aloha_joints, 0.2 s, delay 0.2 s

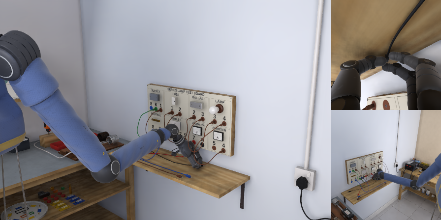R joints 24 17 2 70 35 -67 -54, 903 -669 832, 34 -50 -80, 94 28 22, 0, tips 0 -10 159, 15 16 160, -15 1 157. Torso joints 887. Base. Camera -831 -1059 1577, 92 31 -24, 32 -95 -1
[0.421, 0.305, 0.041, 1.226, 0.604, -1.168, -0.938, 0.00, 0.000, -0.010, 0.159, 0.015, 0.016, 0.160, -0.015, 0.001, 0.157, 0.887, 0.000, 0.000, 0.000]

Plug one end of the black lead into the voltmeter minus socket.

[0.390, 0.335, -0.001, 1.317, 0.656, -1.243, -0.952, 0.00, 0.000, 0.000, 0.152, 0.015, 0.004, 0.155, -0.015, -0.002, 0.155, 0.887, 0.000, 0.000, 0.000]
